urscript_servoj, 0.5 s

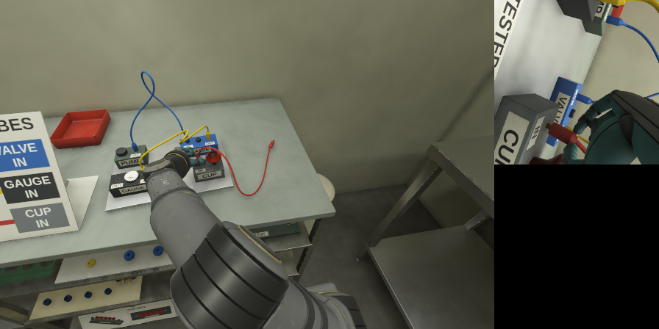R joints -86 30 -55 105 -61 31 36, 530 194 81, 47 -71 -53, 83 56 -2, 8, tips 14 24 89, 15 52 92, 5 37 53. Torso joints 435. Base. Head -10 46. Camera 19 145 558, 68 -12 -72, -17 -98 0
servoj([-1.5062, 0.5282, -0.9573, 1.8266, -1.0689, 0.5424, 0.6272])
rq_move(230)
set_thumb([0.014, 0.024, 0.089])
set_index([0.015, 0.052, 0.092])
set_middle([0.005, 0.037, 0.053])
set_torso([0.435])
set_base([0.000, 0.000, 0.0000])
set_head([-0.1757, 0.8028])

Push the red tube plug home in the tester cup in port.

servoj([-1.4647, 0.4476, -0.9211, 1.8102, -1.0002, 0.5402, 0.5499])
rq_move(227)
set_thumb([0.014, 0.024, 0.090])
set_index([0.014, 0.054, 0.092])
set_middle([0.005, 0.037, 0.061])
set_base([0.000, 0.000, 0.0001])
set_head([-0.1741, 0.8019])
